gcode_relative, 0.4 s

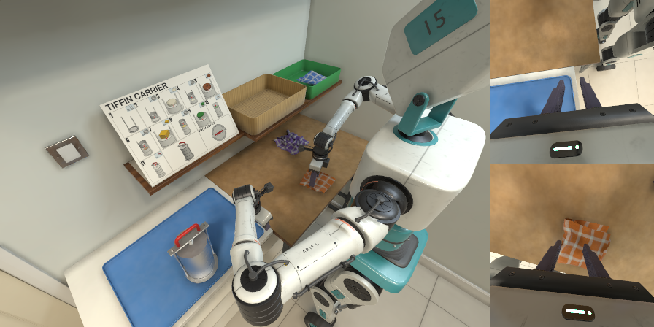R 358 -116 49, 2 -7 -100, 26 -96 7, 56. L 352 279 116, 0 -31 -95, -100 0 0, 39. Base. Camera 30 641 900, 54 -49 -69, -70 -71 -5

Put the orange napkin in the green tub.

T1 G91 G1 X-3.5 Y4.2 Z-16.6 A0.8 B0.5 C-4.4 S58.6
